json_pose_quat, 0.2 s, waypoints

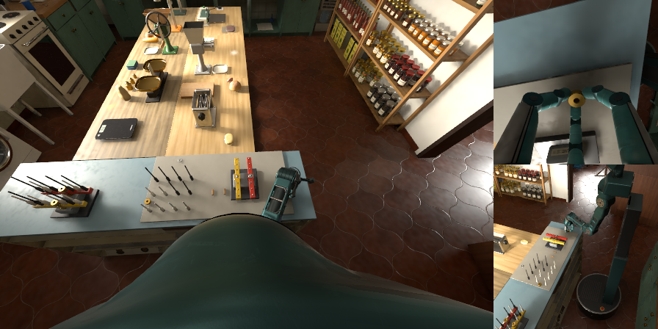R 446 -230 47, 0 0 -100, -73 69 0, 23, tips 0 -18 152, 18 10 152, -17 10 152. Base. Camera 99 -7 863, 53 -5 -85, -10 -100 0
{"arm": {"position": [0.446, -0.230, 0.047], "rotation": [0.000, 0.396, -0.918, 0.002], "gripper": 0.023, "thumb": [0.000, -0.018, 0.152], "index": [0.018, 0.010, 0.152], "middle": [-0.017, 0.010, 0.152]}, "base": [0.000, 0.000, 0.000]}

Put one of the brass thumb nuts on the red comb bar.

{"arm": {"position": [0.452, -0.214, 0.084], "rotation": [0.000, 0.412, -0.911, 0.002], "gripper": 0.008, "thumb": [0.000, -0.009, 0.148], "index": [0.009, 0.005, 0.147], "middle": [-0.006, 0.004, 0.147]}}
